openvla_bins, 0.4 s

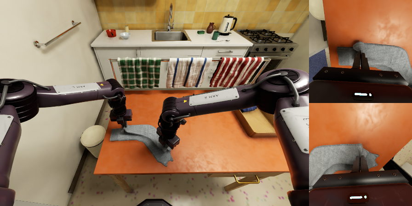R 62 222 638, 0 70 72, 64 56 -53, 3. L -180 133 723, 0 69 72, 100 -3 4, 3. Base. Head 0 46. Camera 1505, 0 -69 -72

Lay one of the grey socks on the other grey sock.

119 148 124 128 128 128 0 119 148 124 128 128 128 0 128 128 128 128 128
